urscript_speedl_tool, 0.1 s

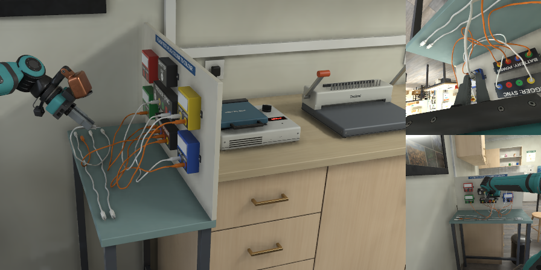R -318 595 1424, 76 65 -6, 7 1 100, 11. Base. Camera 797, 1 40 92, 100 -3 0

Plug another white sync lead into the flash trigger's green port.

speedl(in_tool([-0.150, 0.154, 0.066, -0.45, -0.05, -0.39]), a=5)
rq_move(254)
set_base([0.000, 0.000, 0.00])
